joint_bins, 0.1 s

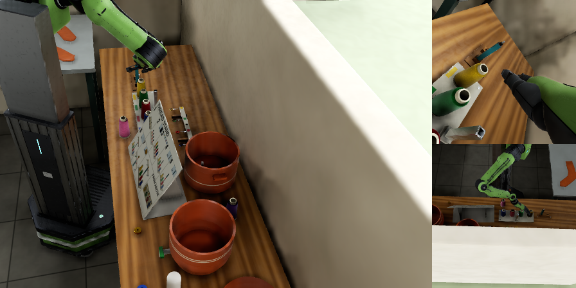R joints -51 65 124 -37 31, 282 -371 199, 8 -36 -93, 91 41 -8, 29, tips 56 104 74, 27 143 97, 4 153 102, -18 144 98. Torso joints 885. Camera -1209 -952 1316, 72 12 -69, 25 -96 9

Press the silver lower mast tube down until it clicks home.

129 124 126 130 124 80 129 127 129 128 128 128 128 128 128 128 128 128 131
